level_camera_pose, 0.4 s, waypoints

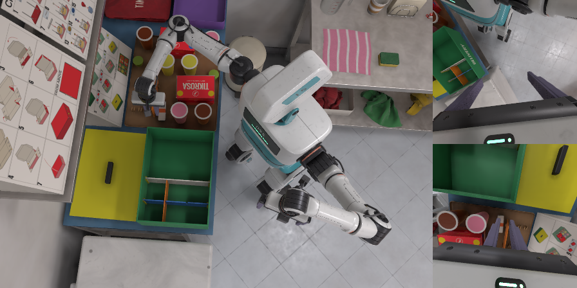R -230 1639 639, 0 100 -1, -100 0 6, 25. L 245 1341 167, 0 100 0, 92 0 -39, 128. Base. Camera 1836, 3 96 29, 100 -3 0
R442910410500600499400500506025 L561835292500600500592500461128 B500500500

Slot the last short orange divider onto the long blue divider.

R439915437500600500400500506025
